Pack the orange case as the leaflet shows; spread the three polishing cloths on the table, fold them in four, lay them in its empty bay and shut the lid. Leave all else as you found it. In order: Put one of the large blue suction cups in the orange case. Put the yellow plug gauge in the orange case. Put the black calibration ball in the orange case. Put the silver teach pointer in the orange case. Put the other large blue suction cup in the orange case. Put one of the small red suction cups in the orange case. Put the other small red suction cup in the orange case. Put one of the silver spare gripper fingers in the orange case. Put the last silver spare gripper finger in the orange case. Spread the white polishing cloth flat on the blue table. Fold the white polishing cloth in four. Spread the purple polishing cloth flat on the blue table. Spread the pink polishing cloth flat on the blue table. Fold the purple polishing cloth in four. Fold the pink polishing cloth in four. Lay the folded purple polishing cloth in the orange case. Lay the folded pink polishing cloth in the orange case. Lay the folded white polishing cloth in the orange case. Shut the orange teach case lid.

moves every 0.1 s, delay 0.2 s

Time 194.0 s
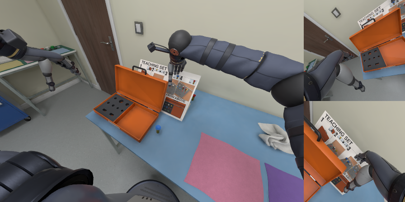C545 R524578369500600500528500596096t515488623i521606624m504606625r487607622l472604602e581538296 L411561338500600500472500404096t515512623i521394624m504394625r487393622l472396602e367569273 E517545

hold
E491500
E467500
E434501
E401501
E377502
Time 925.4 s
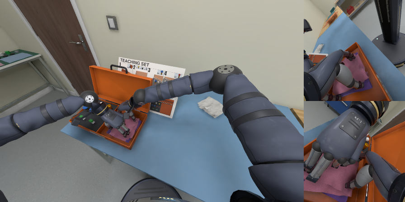C546 R461630340500600500408500540084t515497624i523599625m506594626r490540566l479539560e557551322 L453630317501600500407501536085t516503624i524404625m506402625r490460566l479461559e374574276 E497546

R500500500 L500500500t500490501i500505501m500506501r500499498l500500498
Lt500485500i500507501m500509500r500500497
Li500507501m500508500r500500497l501500497
Lt500494500r500500497
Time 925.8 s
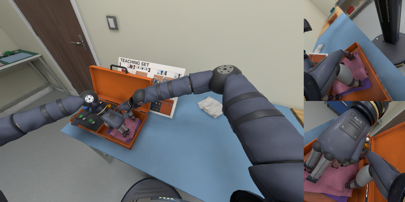C546 R460630340500600500408500540082t515498624i523595626m506595626r490540566l479539560e557551322 L452630317501600500407501537079t515498625i524406625m506402625r490460565l479461559e373574276 E497546

Lt500498499i500505499m500504500r500500497l501500498
Lt500500499r500500497l500500498
Lt500501499l500500498
Lt500499500i500503500m500504500r500499499l500499499
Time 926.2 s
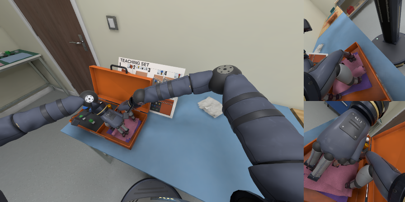C546 R460630340500600500408500540082t515498624i523595626m506595626r490540566l479539560e557551322 L452630317501600500407501537061t515487625i524413626m506410625r490460562l479461556e373574276 E497546

Lt500499500l500499500
R500499500 L500499500r499499501l500500501
R500495500 L500496500i500502500m500502500r499500502l500500502
R500490500t500504500i500497500m500497500 L500490500r500500502
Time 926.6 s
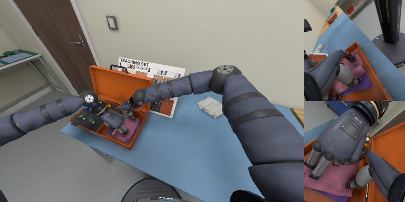C546 R460630340500600500408500540082t515498624i523595626m506595626r490540566l479539560e557551322 L452630317500600500407501536056t515487624i524417625m506414625r490459560l479460554e373574276 E497546

R500483500t500505501i500499500m500498500r500500499e500487499 L500482500t500504500i500498500m500499500r500500502l500500502
R502475499t500511501i500496501m500495500r500500497l500500498 L502475499t500505500i500497500r500500502
R505469498t500499500i500501500m500499500r500500499l501500500 L506469498t500506500i500496500m500498500r500500502l500500502
R511467496t500505499i500493499m500492500r500500501 L511467496t500499500i500501500m500501500r500500503l501501503
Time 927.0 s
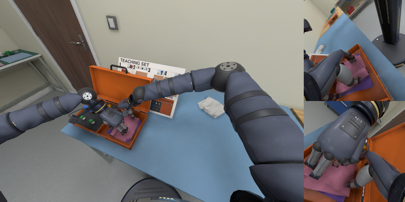C546 R460625340500600500408500540076t515502625i523593626m506593626r490540566l479539560e557549322 L452625317500600500407500536057t515488624i524417625m506415625r490459562l478460556e373573276 E497546

R517468494t500506499i500493499m500495500l500500501 L517468494t500493500i500503500m500503500l501501502
R520471492t500508500i500491500m500490500e522480493 L520472492t500494500i500505500m500505500
R519479492t500503500m500495500e519483493 L519479493t500495500i500505500m500505500
R515487494t500503500i500495500m500495500 L515487494t500498500i500505500m500505500
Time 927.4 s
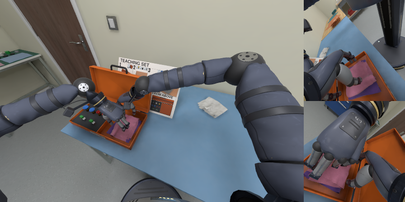C546 R466611338500600501408499540062t515509625i523586625m506586626r490540566l479539560e563541320 L458611315500600500407500536055t515487624i524417625m506416625r490459566l479461559e374569279 E497546

R508495497i501496500m500496500 L509494497500500500500t500498500i500501500m500501500
Rt500503500i501496500 Lt500501500i500501500m500501500
Rt500501500i500499500m500499500 Lt500497500i500502500m500502500
Rt500506499i499497499m500497499r500500499l500500499 Lt499500500i500501500m500501500
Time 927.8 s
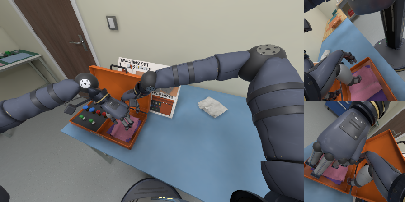C546 R471606336500600501408499540052t515513625i524580626m506579626r490540566l478539560e570536318 L463606313500600500407500536048t515484624i524421625m506420625r490459566l479461559e376567282 E497546

R502499500t500500499i500499500m500499500r500500501l501500500 Lm500501500
R507499498t500501500m501500500r500500501 Lt500501500
R515499495500501500500t500498500i500501500m500502500r500500501
R524500492i500501500
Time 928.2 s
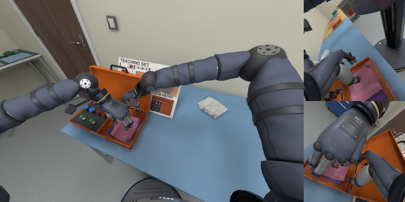C546 R471606336500600500408500540046t515516624i524578625m506577625r490540566l479539559e570536318 L463606313500600500407500536046t515483624i524422625m506422625r490459566l479461559e376567282 E497546

R532499490500502500500t500498500i500502500m500502500
R540499488e537496485
R545499486499502499500t500498500i500502500m500502500e542496481 Le499497500
R547499485499502499500e544500478
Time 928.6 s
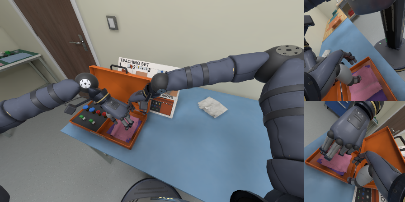C546 R482606333500600501409499542050t515514624i524579626m506579625r490540567l479539560e580535315 L463606313500600500407500536047t515484624i524422625m506422625r490459566l479461559e376567282 E497546

R547499485499502500500t500498500i500502500m500502500e545501474
R548499486500502500500e543502470
R548500488500503499500t500498500i500502500m500502500
R548501492499504499500t500498500i500502500
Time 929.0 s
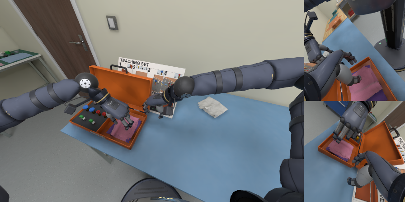C546 R502605327499600500410500544054t515513624i524581626m506581625r490540567l479539560e598535306 L463606313500600500407500536047t515484624i524422625m506422625r490459566l479461559e376566282 E497546

R548501496499504499500t500497500i500503500m500503500
R549502500500505500500
R549503504500506500500t500497500i500503500m500503500
R548504507499507499500e526514461
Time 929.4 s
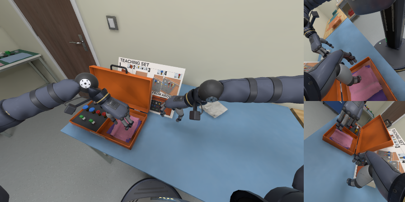C546 R523606324500600500413500549059t515510624i524584626m506584625r490540567l479539560e617539290 L463606313500600500407500536047t515484624i524422625m506422625r490459566l479461559e376566282 E497546

R547505511499507499500t500497500i500503500m500503500e521513464
R547505513500507499500m500502500e517514466
R547505514500508500500t500497500i500502500m500503500
R547506514500508500500
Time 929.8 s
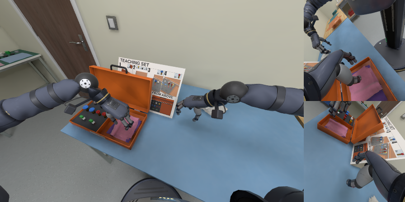C546 R544608328500600500419500558065t515507624i524587626m506587625r490540567l479539560e629546273 L463606313500600500407500536047t515484624i524422625m506422625r490459566l479461559e376566282 E497546

R546507516500508499500t500497500i500502500m500502500
R544508518500508499500i500502500
R543509521500508500500t500498500i500503500m500502500
R542510524500508500500
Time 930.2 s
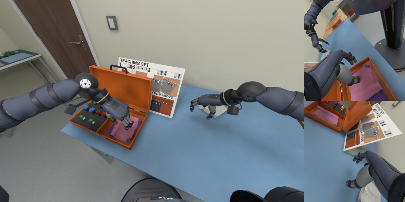C546 R563610334500600500426500567070t515504624i524589626m506589625r490540567l479539560e634552261 L463606313500600500407500536047t515484624i524422625m506422625r490459566l479461559e376566283 E497546

R540511527500508499500t500498500i500502500m500502500
R537513529500508499500
R534515531500507500500t500498500i500501500m500502500
R532515533501507500500
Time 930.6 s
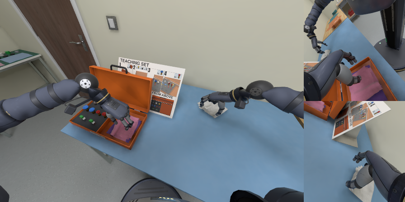C546 R581615345500600499434500575074t515502624i524591626m506591625r490540567l479539560e634554258 L463606313500600500407500536047t515484624i524422625m506422625r490459566l479461559e376566283 E497546

R531515533501507500500i500501500
R527514529501507500500
R522511524501506499500t500499500i500501500m500501500
R516508518501504499500
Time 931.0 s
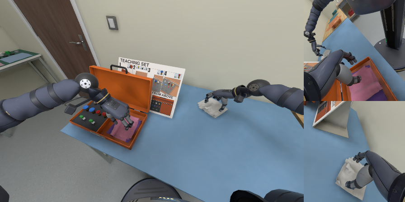C546 R595622358499600500442500582077t515501624i524592626m506593625r490540567l479539560e632553266 L463606313500600500407500536047t515484624i524422625m506422625r490459566l479461559e376566282 E497546

R511508512500502500500
R505512506500501500500
R501516501
R500516499
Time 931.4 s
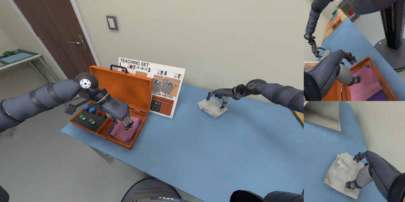C546 R601626365499600500447500585078t515500624i524593626m507593625r490540567l479539560e630554272 L463606313500600500407500536047t515484624i524422625m506422625r490459566l479461559e376566282 E497546

R500513499
R500509500
R500506500
R500504500
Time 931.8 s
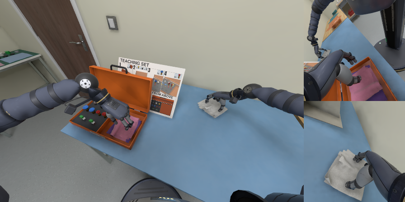C546 R601632365500600500447500585078t515500624i524593626m507593625r490540567l479539560e630556273 L463606313500600500407500536047t515484624i524422625m506422625r490459566l479461559e376566282 E497546

hold
R500502500
hold
L500500500
hold
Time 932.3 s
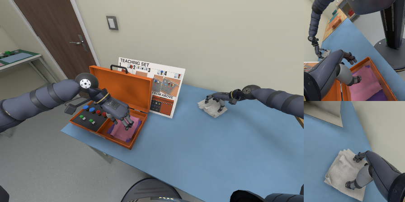C546 R601633366499600501447499585078t515500624i524593626m507593625r490540567l479539560e629557274 L463606313500600500407500536047t515484624i524422625m506422625r490459566l479461559e376566283 E497546

R499502499
R498502498500502500500i499501499
R496502496499503500500t501500500
R494502493499503500500e500495497
R491502491499504500500m500500501
R489502489499506500500i501500501
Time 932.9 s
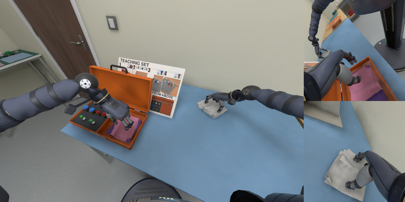C546 R600633365499600501449499586079t515500624i523594625m506594625r490540567l479539560e630556273 L463606313500600500407500536047t515484624i524422625m506422625r490459566l479461559e376566282 E497546

R487502487499508500500e504501491
R485502484499509500500t500500501e504503490
R483503483499509500500i500499500e505504489
R483503483499509500500e504504490
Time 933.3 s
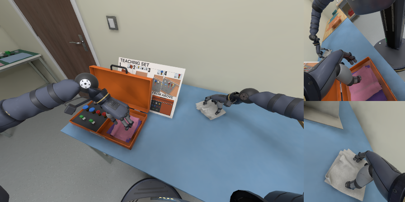C546 R595633360499600501458499591079t515500624i524594626m506594626r490540567l479539560e631555270 L463606313500600500407500536047t515484624i524422625m506422625r490459566l479461559e376566282 E497546

R485502485499509500500t500502500
R491502491t501507500i500498500m500496499r500500498l500500499
Rt501513501i500495501m500494500r500500497l500500497
Rt501513500i500494501m500493500
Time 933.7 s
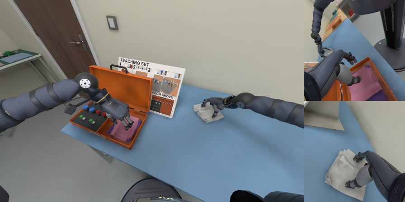C546 R588632354499600501469499595078t515501625i524593625m506594626r490540566l479539560e633556266 L463606313500600500407500536047t515484624i524422625m506422625r490459566l479461559e376566283 E497546

R500502499t500508500i500495500r500500497l501500497
Rt500501500i500498500m500498500r500500497
Rt500500499i500497499m500497499r500500497l500500498
Rm500497500r500500497l500500498
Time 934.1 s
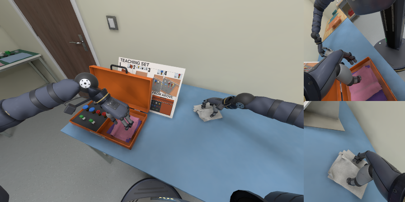C546 R588632354499600501469499595061t515512625i524587626m506588625r490540563l479539556e633556265 L463606313500600500407500536047t515484624i524422625m506422625r490459566l479461559e376566283 E497546

Rt500499499r500501498l500501498
Rt500501500i500498500m500497500l500501499
R500502499i500498500m500497500r499501500l500501501
R495502494499504500500t500499500i500500501m500499500r499500501l500500502
R488501488499507500500t500498500i500501500r500500502l501498503
R484501484500509499500t500488500i500509500m500510501r500498503l500498503
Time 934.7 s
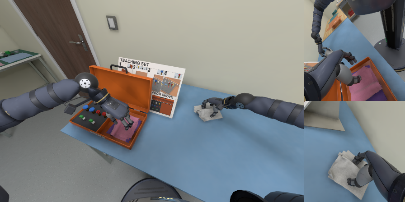C546 R588633354499600501470499595058t515512624i524584625m506584625r490541560l479541554e633556265 L463606313500600500407500536047t515484624i524422625m506422625r490459566l479461559e376566282 E497546

R483502483500510499500t500493500i500502499m500503500r500498503l500498503
R483501483500510500500t500489500i500509500m501510500r500500502l500500502
R483501483499510500500t501489499i500511499m501511499r500500502
R483501484499510500500t501489499i500513499m501513500l501501501
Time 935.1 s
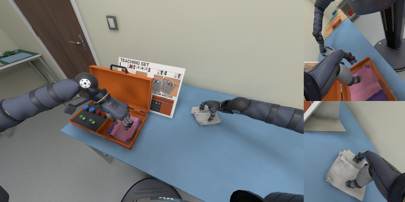C546 R581632348500600501483499598072t514503625i523590625m506590625r490539563l478538558e633557264 L463606313500600500407500536047t515484624i524422625m506422625r490459566l479461559e376566283 E497546

R482501484500510500500t501492499i500509499m500509500r500500502l500500501
R482501484500509500500t500499500i500501500m500504500r500501501l500500501
R483500485500509500500t500503501i500497501m500503500r500501501
R489500490499506500500t500510502i500494502m500496501r500501500
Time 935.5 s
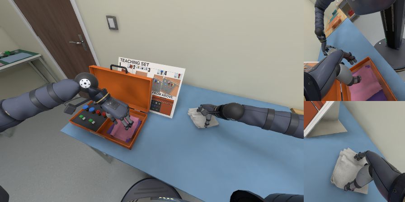C546 R574633341500600501497499600096t515491624i524604624m506605625r490539565l479539559e633557265 L463606313500600500407500536047t515484624i524422625m506422625r490459566l479461559e376566282 E497546

Rt500514502i500492502m500491501r500500497l501500498
Rt500516502i500491502m500489501
R500501500500500500500r500500497l501501497
Rt500506500i500496500r500500497l501500497
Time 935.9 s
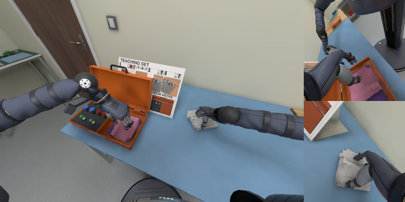C546 R570632337500600501504499600081t515502626i523597626m506601625r490540564l479539558e632558267 L463606313500600500407500536047t515484624i524422625m506422625r490459566l479461559e376566282 E497546

Rt500499499i500499499m500499500r500500497
Rt500495499i500501499r500500497l500500498
Ri500501499l500501498
Rm500499500r500501499
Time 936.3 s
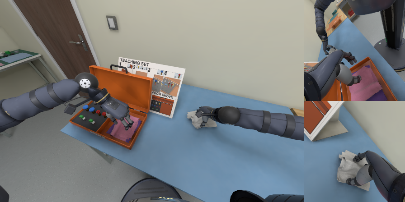C546 R570632337500600501504499600070t515509626i523592626m506596626r490540561l479539555e632558267 L463606313500600500407500536047t515484624i524422625m506422625r490459566l479461559e376566282 E497546

Rr499502500
Rt500498499l500500501
R501499500m500500499r500501502l500500502
R500497499t500498500r500500503
R500492500t500499500i500499500m500499500l500500502
R500486501500499500500
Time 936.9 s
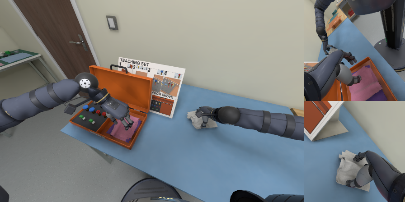C546 R570632337500600501504499600076t515504625i523593626m506596625r490541560l479540555e632558267 L463606313500600500407500536047t515484624i524422625m506422625r490459566l479461559e376566282 E497546

R503479502499494500500t500499500i501500500r500500502l500500502
R506475503499487500500t500498500i500501500r500499504l501499503
R509476504499484500500m500498500r500500502l500500502
R509480504499484500500t500500499i500498500m500496500r500499502l500499502
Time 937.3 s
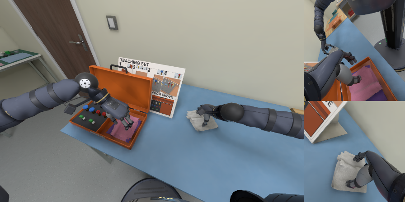C546 R571627337500600500501500600076t515503625i524592626m506595625r490541563l478540557e633557265 L463606313500600500407500536047t515484624i524422625m506422625r490459566l479461559e376566282 E497546

R508484504500484500500t500502500i500499500m500498500
R509489505500484500500t500501500i500498500m500497500
R509493505500483500500t500503500
R509495505500483500500t500507500i500497500m500496500r500501498l501501498
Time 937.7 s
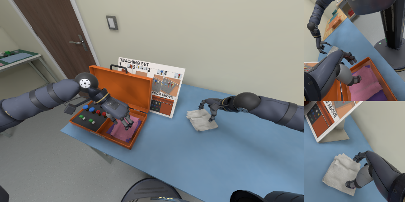C546 R574618339500600499477501597075t515502624i524592626m506592625r490540566l478539560e635556258 L463606313500600500407500536047t515484624i524422625m506422625r490459566l479461559e376566282 E497546

R509496505500484500500t500501500i500501500m500499500r500501500l501500500
R509496505500484500500t500503500i500498500m500497500l501500500
R508495505500484500500t500501500i500498500m500497500r500500501l500500501
R508495504500484500500t500503500i500496500m500495500
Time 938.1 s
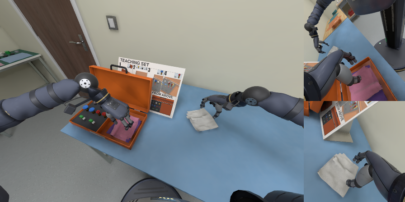C546 R578616341500600499455501589068t515507625i524590626m506589625r490541565l479539559e635556256 L463606313500600500407500536047t515484624i524422625m506422625r490459566l479461559e376566282 E497546

R509496504500483500500i500496500
R509497505500483500500t500504500i500496500m500496500
R508496505500484500500i500496500
R508496505500484500500t500503500i500496500m500497500e497495509
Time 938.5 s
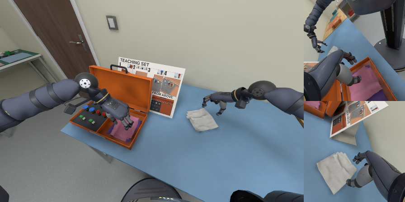C546 R582614343500600499435501576063t515508625i524587626m506585625r490541566l479539560e635556257 L463606313500600500407500536047t515484624i524422625m506422625r490459566l479461559e376566282 E497546

R508496504500485500500i500499500e497495509
R506497503500488500500t500506500i500497500m500496500r500500498l500500498e497495508
R505498502500491500500t500501500i500499500m500499500r500499500l501500500e498497507
R503498502500493500500t500506499i500496499m500496499r500500499l500500499e499499505
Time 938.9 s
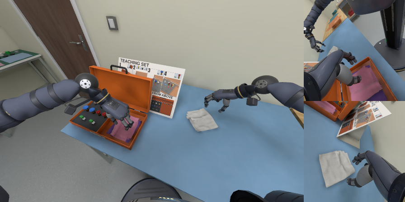C546 R585612345500600499419501559055t515512625i523583626m506582625r490541566l479539560e634555261 L463607313500600500407500536047t515484624i524422625m506422625r490459566l479461559e376566282 E497546

R502499501t500499500i500499500m500501500r500500501l500500501
Rm500501500
Rt500497500
hold
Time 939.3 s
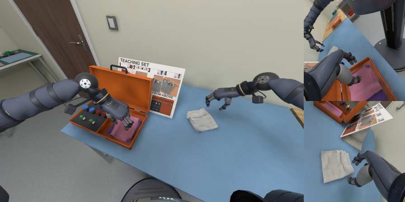C546 R587612346500600499413501550048t515516624i523579625m506579625r490540565l479539559e633554263 L463606313500600500407500536047t515484624i524422625m506422625r490459566l479461559e376566282 E497546

R499500500
R498500501 B500500498
R497500501500499500500 L501500501 B500500495
R497500502 L503500501500501500500 B500500491
R496500503500499500500 L505500501 B500500488
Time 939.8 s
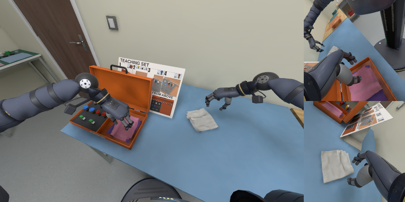C546 R586612346500600499413501550052t515514624i524580626m506580625r490540566l478539559e633554263 L463606313500600500407500536047t515484624i524422625m506422625r490459566l479461559e376566282 E497546

R493500505500499500500 L506500502500502500500 B500500485
R490500506500498500500 L505500502 B500500482
R488500508500497500500 L504500501500501500500 B500500480
R486500509500497500500 L504500501500501500500 B500500478
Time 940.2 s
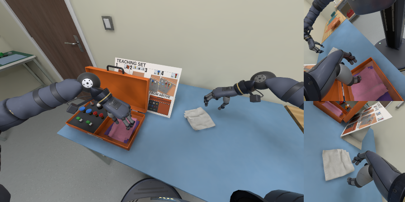C546 R584612348501600499413501549052t515513624i524580626m506580625r490540566l478539559e633554265 L464607314500600500407500538047t515484624i524422625m506422625r490459566l479461559e377566284 E497546

R484500510500496500500 L503500501 B500500478
R482500511501496500500 L502500501 B500500477
R480499512501496500500 B500500478
R480499511500496500500 B500500478
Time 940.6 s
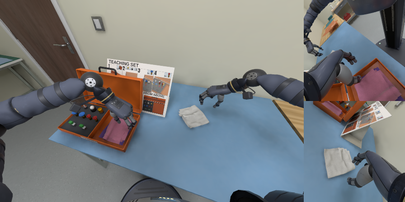C546 R578612351501600499410501544052t515513624i524580626m506580625r490540566l478539559e630553271 L466607314500600500408500539047t515484624i524422625m506422625r490459566l479461559e379567286 E497546

R480500510500496500500 B500500480
R480500510500496500500e490494517 L499500499 B500500481
R481500509500496500500 L498500499 B500500484
R483499508500496500500 L496499499500499500500 B500500487
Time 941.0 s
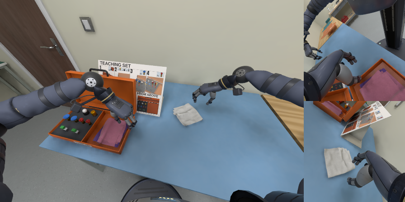C546 R570612356501600499408501539052t515513624i523580626m506580625r490540566l478539559e626552279 L466607314500600500408500539047t515484624i524422625m506422625r490459566l479461559e379567286 E497546

R485500507500497500500 L495500498 B500500490
R487500506500498500500 L495500498500499500500 B500500493
R489500504500498500500 L496500498500499500500
R491500503501498500500 L495499498500498500500
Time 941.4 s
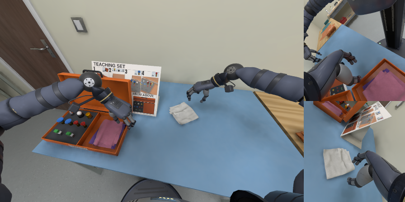C546 R563611360501600499406501534052t515513624i524580626m506580625r490540566l478539559e622550286 L465606314500600500408500538047t515484624i524422625m506422625r490459566l479461559e378566285 E497546

R494500503 L495500498
R496499502500499500500 L497500499500499500500
R498499501
hold
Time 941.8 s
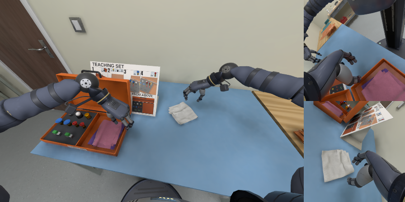C546 R559612361501600500405501531052t515513624i524580626m506580625r490540566l478539559e620550289 L463606313500600500407500537047t515484624i524422625m506422625r490459566l479461559e376566283 E497546

hold
hold
R499500500500499500500 L505500501500499500500
R499500501500497500500 L512501502500498500500t500501500
R498501502500496500500 L521502505500496500500
